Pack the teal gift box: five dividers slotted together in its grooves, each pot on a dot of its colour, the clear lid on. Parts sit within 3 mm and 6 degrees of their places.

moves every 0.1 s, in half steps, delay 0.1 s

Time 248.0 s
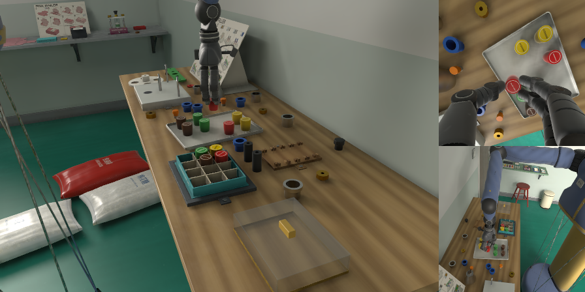C526 R491588524500600501486501401024t500476677i515523678m485523678e525450435

R479480409498502500500
R477492403
R475498401498502502500
R475500401
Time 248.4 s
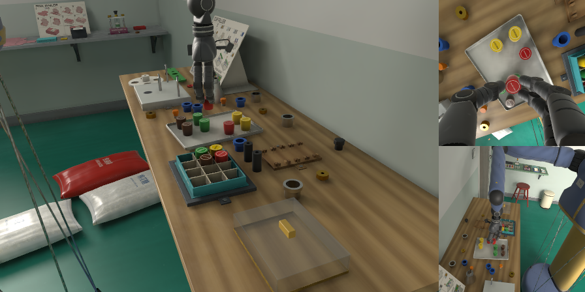C526 R488583506501600501485501401024t500476677i515523678m485523678e529446421

R475500403e514500423
R475498405500502500500e512498421
R475498403e510500416
R475498401
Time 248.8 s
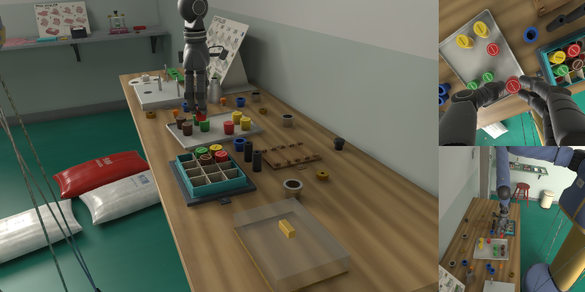C526 R483583485501600501484501401024t500476677i515523678m485523678e532446404

R477498403498502500500
R477500403
R477502405498502502500
R478514417e494514422
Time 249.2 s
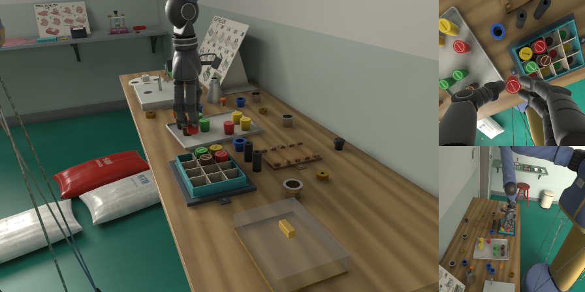C526 R478583463501600501482501402024t500476677i515523678m485523678e533447386

R483532437e495520446
R490548467
R495558490
R498552502
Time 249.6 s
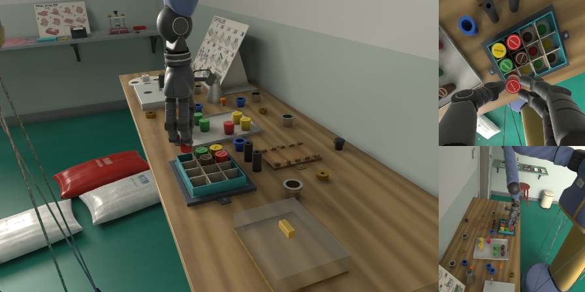C526 R475590449500600500482500402024t500476677i515523678m485523678e533451375

R498536502
R498516500
hold
hold
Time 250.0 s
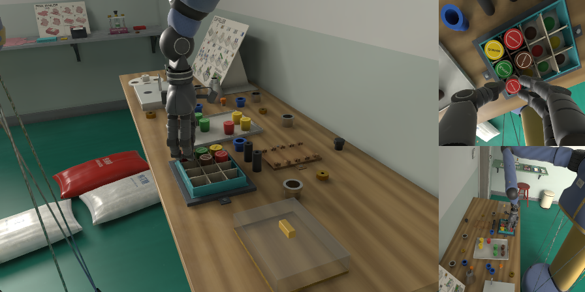C526 R476599449500600500482500402024t500476677i515523678m485523678e532458375

Rt500503499i500498500m500498500
Rt500501500i500499500m500499500
Rt500498500i500501500m500501500
Rt500497500i500503500m500503500
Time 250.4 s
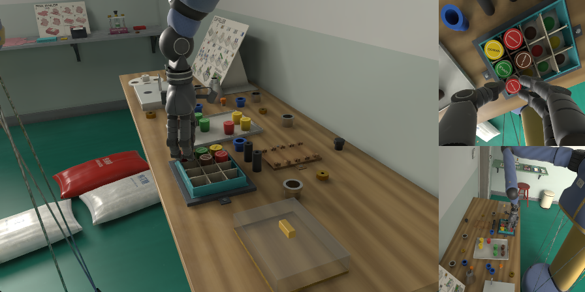C526 R476599449500600500482500402025t500476677i515524678m485524678e532458375

hold
hold
Rt500499500i500500499
hold
R496486500
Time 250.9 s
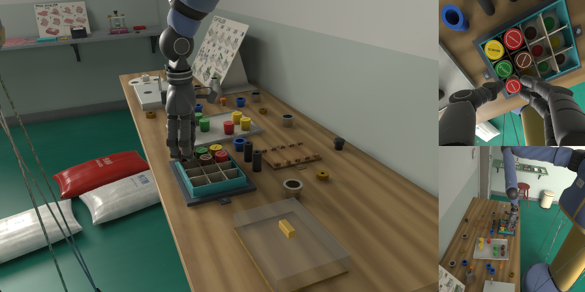C526 R476599449500600500482500402031t500473677i515526678m485526678e532458375

R496464500i500500501
R495448514500504498500t500499500i500502501m500501500e504466502
R492446538500508498500e504464534
R486460567500512500500e505474566
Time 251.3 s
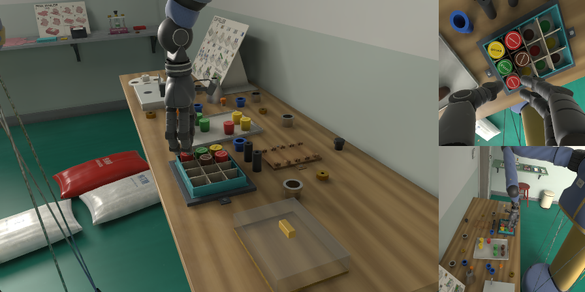C526 R475593450500600501481501402032t500472677i515526678m485527678e532454375

R485478589498514500500
R483492601498516500500
R482496605500516500500
R483498601500516500500
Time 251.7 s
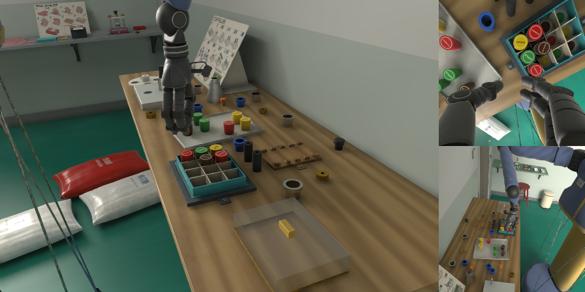C526 R473587468500600500471500404033t500471677i515527678m485527678e533451395

R483498601502516500500e487506591
R483498603502516500500
R483496603500516500500
R483500603500516500500
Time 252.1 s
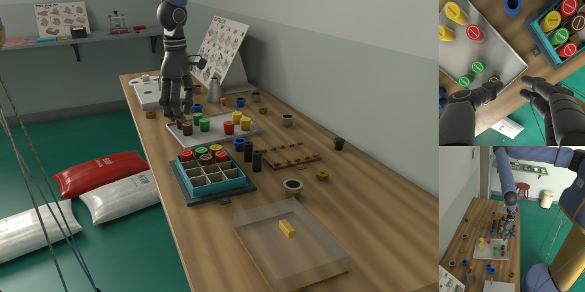C526 R469588490500600500459500409033t500471677i515527678m485527678e530452417

R483508601502514498500
R484516581502514498500e479520565
R489524552502514500500e486522537
R495522524502510500500
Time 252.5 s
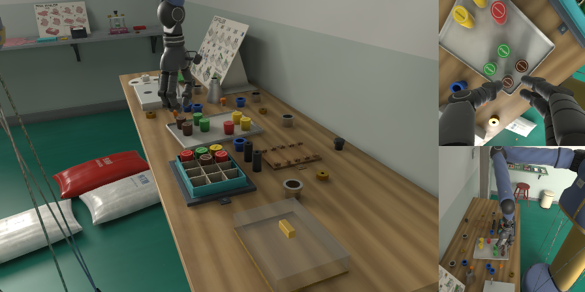C526 R466590511500600499449500414033t500471677i515527678m485527678e524456435

R498512506
hold
hold
hold
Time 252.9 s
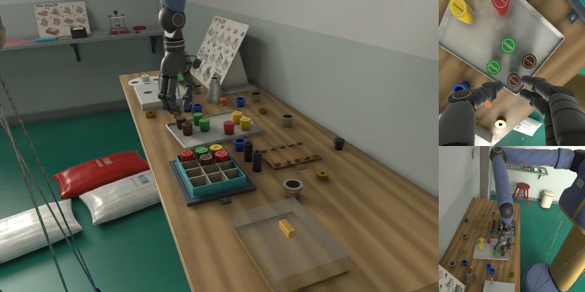C526 R466593514500600500445500416033t500471677i515527678m485527678e523458438

R496510500
R496522498
R498528498
R498526500
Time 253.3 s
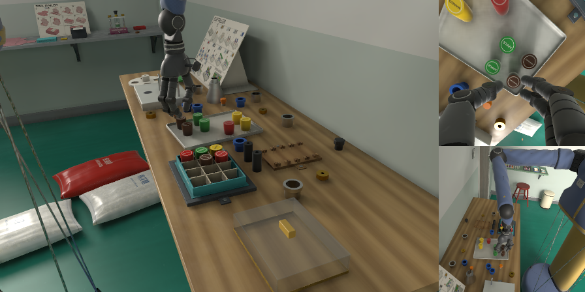C526 R465596514500600500446500416033t500471677i515527678m485527678e523460438

R498518500
R496510500
hold
hold
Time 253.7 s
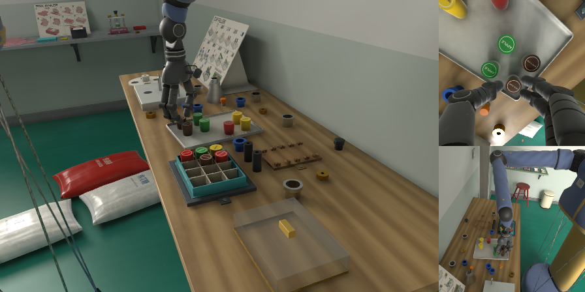C526 R465600513500600500446500416033t500471677i515527678m485527678e523463438

Rt500506500i500495500m500495500
Ri500494500m500494500
Rt500506500i500494500m500494500
Rt500502499i500499499m500498499
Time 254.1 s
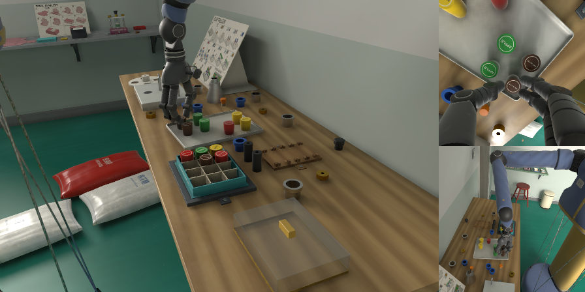C526 R465600513500600500446500416027t500475677i515524679m485524679e523464438

Rt500505498i500497499m500497499
Rt500507497i500496498m500496498
hold
Rt500506498
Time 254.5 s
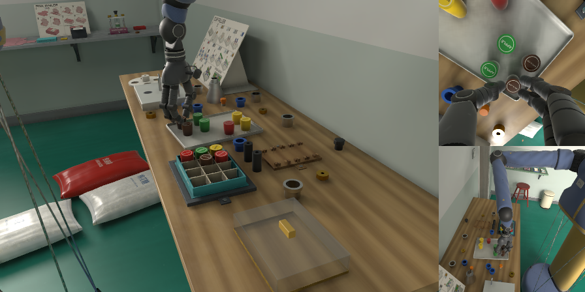C526 R465600513500600500446500416025t500476677i515524678m485523678e523464438

Ri500495499m500495499
hold
hold
R498484500
R498468500
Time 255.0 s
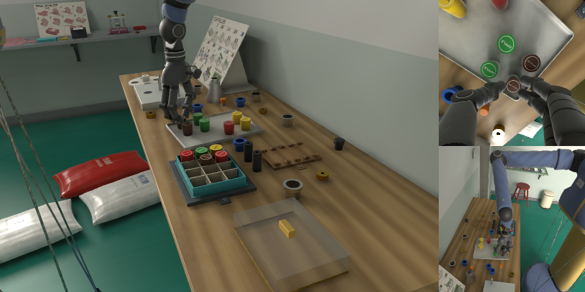C526 R465600513500600500446500416024t500477677i515523678m485523678e523464438

R498452500
R498444498
R507438480e511454477
R516442457498502500500
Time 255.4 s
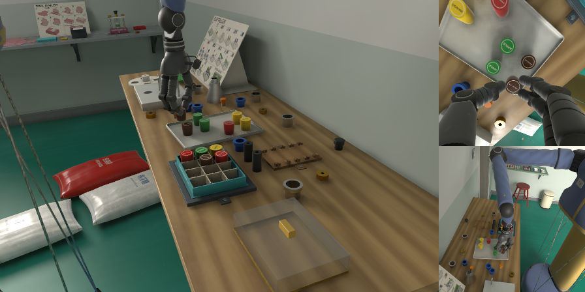C526 R466591513500600501445501416024t500477677i515523678m485523678e524458436

R530462431
R537484410500502500500
R543494400e524490391
R543496400e520488389
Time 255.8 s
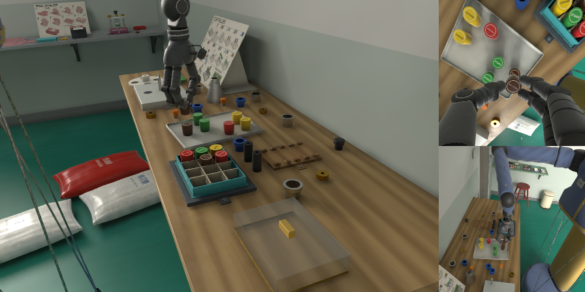C526 R472583499500600501444501417024t500477677i515523678m485523678e529451421

R541498404498502500500e516492389
R541498404e512492384
R541498402e506496378
R541498402500502500500e499494376
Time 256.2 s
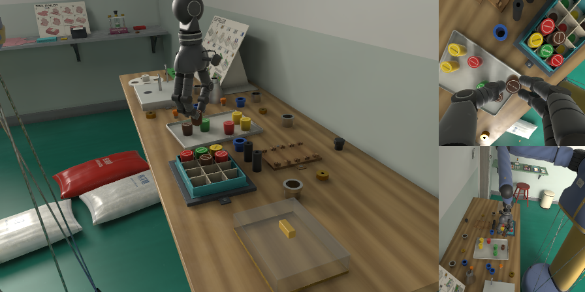C526 R482583478500600501444501417024t500477677i515523678m485523678e533448397

R541498402
R543496404
R541500402498502500500
R541502404e478496381
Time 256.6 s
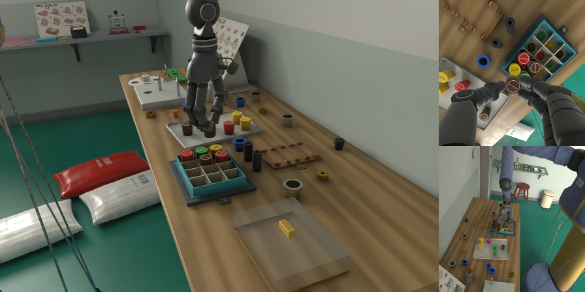C526 R492583456500600501443501418024t500477677i515523678m485523678e532447370

R534516416e477502401
R527530435e480512427
R516548465
R505558490
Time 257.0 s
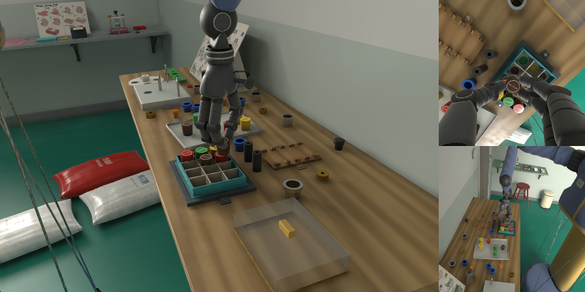C526 R500587438500600501442500418024t500477677i515523678m485523678e528448348

R496552502
R496534502
R496516500
hold
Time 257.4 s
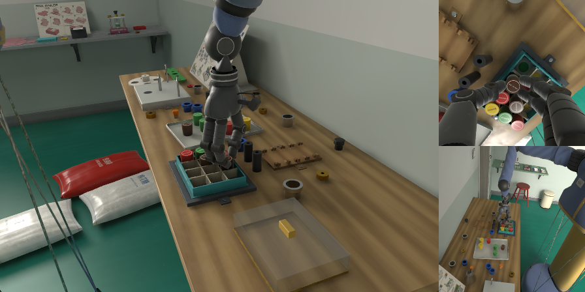C526 R501598437500600500442500418024t500477677i515523678m485523678e528454350

hold
hold
R498498502t500504499i500496499m500497499
Rt500501500i500499500m500499500
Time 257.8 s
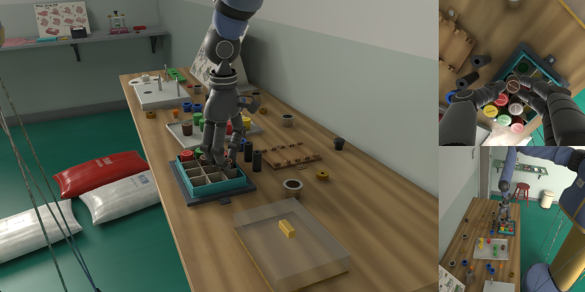C526 R501599436500600500442500418024t500476677i515523678m485523678e528455350

Rt500499500i500501500m500501500
Rt500498500i500502500m500502500
Rt500497500i500503500m500503500
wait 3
R498492500i500499500
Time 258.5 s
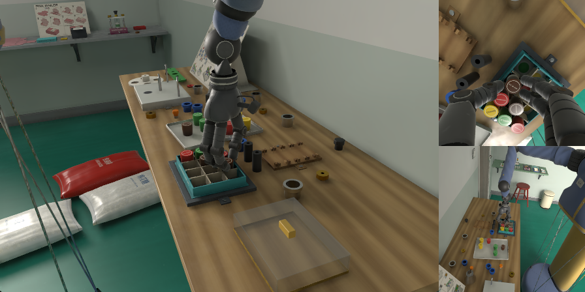C526 R501599437500600500442500418031t500473677i515527678m485527679e528455350

R498474500
R498454506t500498500i500501500m500501500e498476492
R501446528e505472512
R503450556e514474543
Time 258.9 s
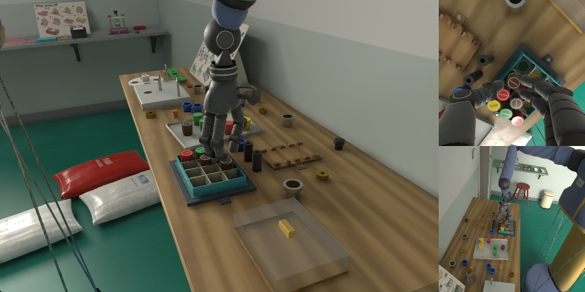C526 R501593438500600501442501418033t500472677i515527678m485527679e528452349

R508468585e520484577
R513484605m500500499e521494599
R512498611498498500500e518506607
R510498611e515504601
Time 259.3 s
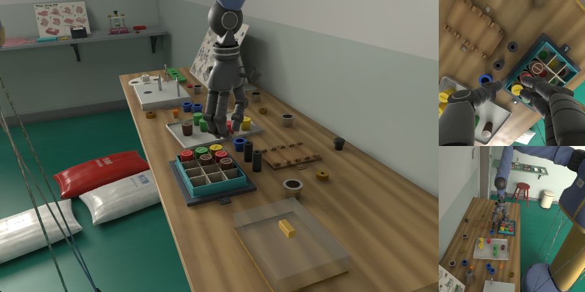C526 R504588457500600500442500418034t500471677i515528679m485527678e531448365

R510496609e509504599
R510494609502498498500e505502594
R510496611
R512496611
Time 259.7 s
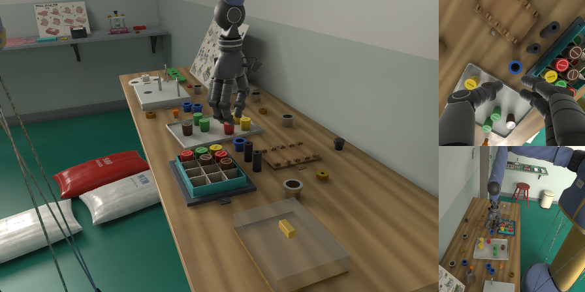C526 R506588480500600500444500417034t500471677i515528679m485527678e533448388

R512498611500498500500
R510498609
R512502609502498498500e485510593
R511510601e481512591
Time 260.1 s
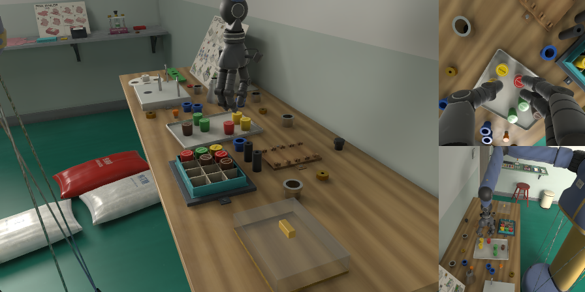C526 R509588505499600499444499417034t500471677i515528679m485527678e531450410

R506520572
R502526540
R499520512
hold
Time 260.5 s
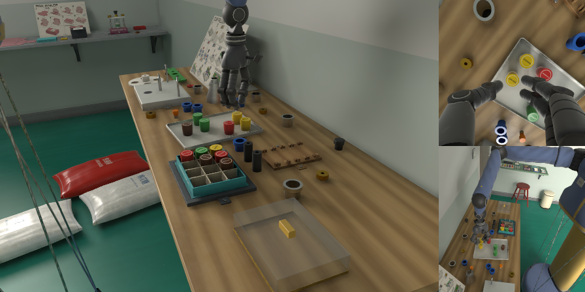C526 R511593518500600500445500417034t500471677i515528679m485527678e528453425

hold
hold
R498510502500498500500
R498524502
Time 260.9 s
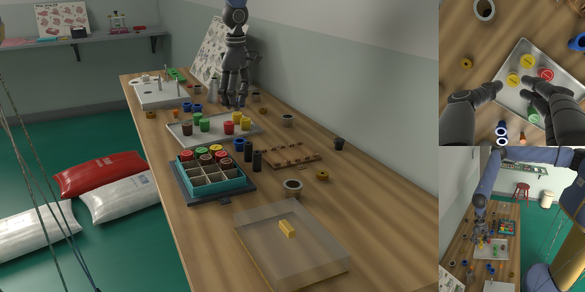C526 R511593518500600500445501416034t500471677i515528679m485527678e528454425

R498530500
R498526500
R498518500
R498508500
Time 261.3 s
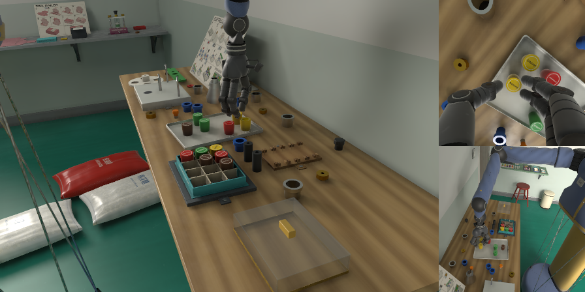C526 R511600518500600500446500416034t500471677i515528679m485527678e527458427

hold
R496498500
Rt500505499i500495499m500497500
Rt500506499i500494499m500496500
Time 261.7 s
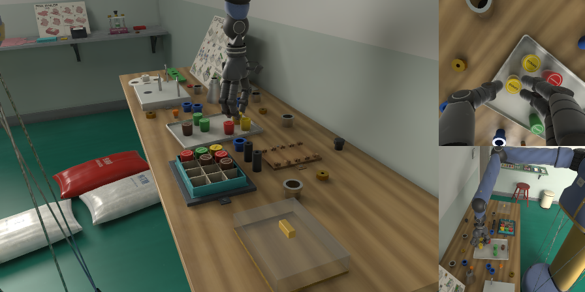C526 R511600518500600500446500416034t500471677i515528679m485527678e527459427

Rt500506500i500494500
Rt500505500i500495500m500496500
Rt500501500i500499500m500501500
Rt500503499i500498499m500498500
Rt500505498i500496498m500497499
Rm500496499
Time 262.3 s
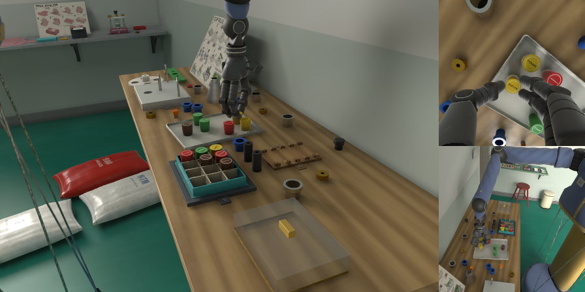C526 R511600518500600500446500416025t500476677i515523678m485524678e527459427

Rt500505498i500495499m500496499
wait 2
R498484500
R498468500
R498452502
R496442496
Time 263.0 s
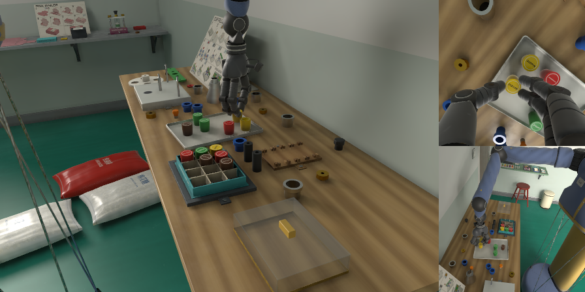C526 R511597518500600501446500416025t500476676i515523678m485524678e527457426

R487438477
R478442457500498500500e512460459
R468462430500496500500
R461482410498494500500
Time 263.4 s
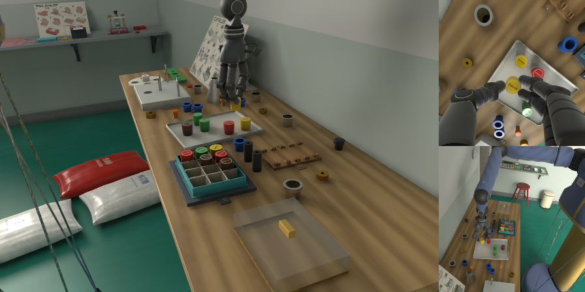C526 R509585514500600501446501416025t500476676i515523678m485524678e529449419

R457494400
R455496400498496502500
R455498402500494502500e506502420
R455498402e504496420
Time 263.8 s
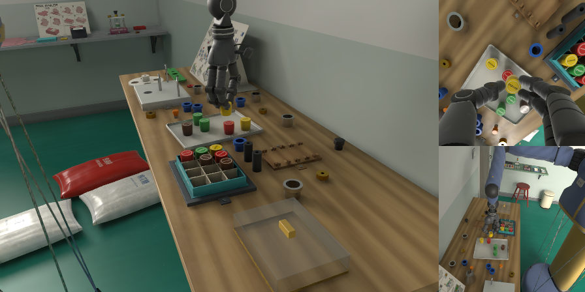C526 R501583493501600501449501414025t500476676i515523678m485524678e532447403

R455498402498496500500
R455498400498494500500
R455498400
R457498400498496502500
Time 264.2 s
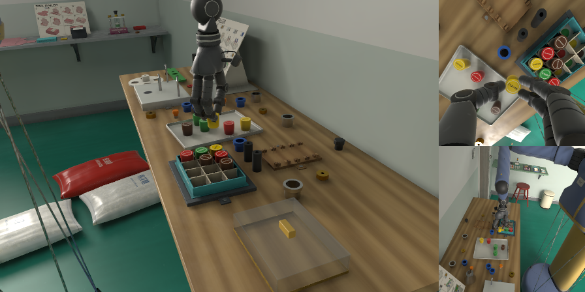C526 R492583471501600501452501412025t500476676i515523678m485524678e533447385

R457500400498496502500e490502415
R455502402498496500500
R460512414500496500500
R468524432500496502500
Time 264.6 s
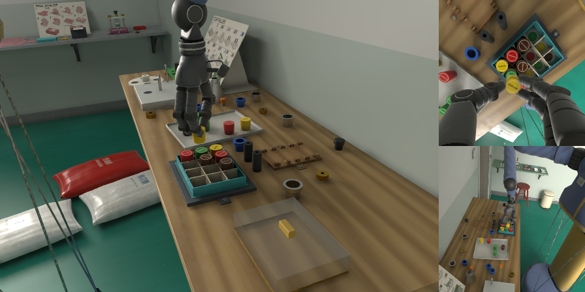C526 R483583449501600501455501411025t500476676i515523678m485524678e532448367

R480538461
R493544490498498500500e498528498
R498538500e500522508
R500526502e498516500
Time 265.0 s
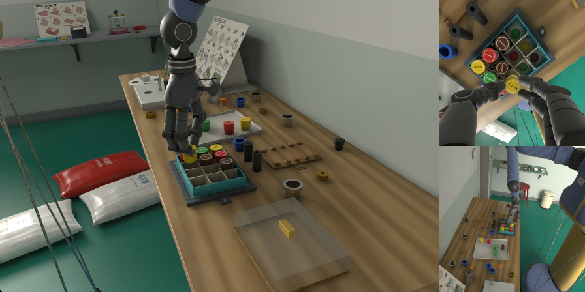C526 R479592439500600501457500410024t500476676i515523678m485524678e530454360

hold
R496502500
R496498500
hold
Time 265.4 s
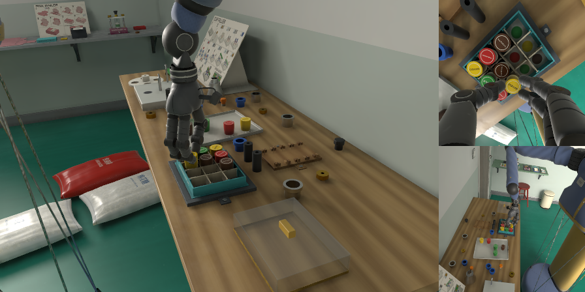C526 R479595439500600500457500410024t500476676i515523678m485524678e530456361

hold
R498502502
R496506502
R496510500
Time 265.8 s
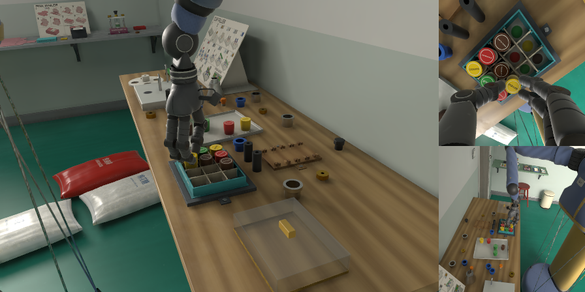C526 R479596439500600500457500410024t500476676i515523678m485524678e530456361

R496510500t500504499i500496499m500497499
Rt500501500i500499500m500499500
Rt500499500i500501500m500501500
Rt500498500i500502500m500502500
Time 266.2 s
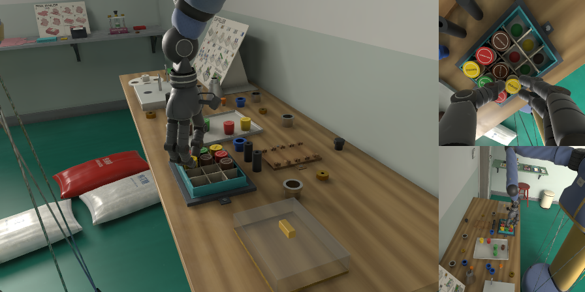C526 R479598439500600500457500410025t500475677i515523679m485524678e530458361

Rt500498500i500503500m500503500
Ri500502500m500502500
R498498500i500502500m500501500
hold
Rt500499500
hold
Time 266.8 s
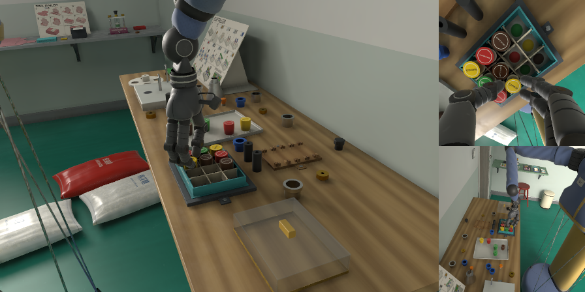C526 R479598439500600500457500410031t500473677i515526679m485526678e530458361

hold
R498474502
R500452506t500498500i500501500m500501500
R507448524
R515458549t500499500e508470534
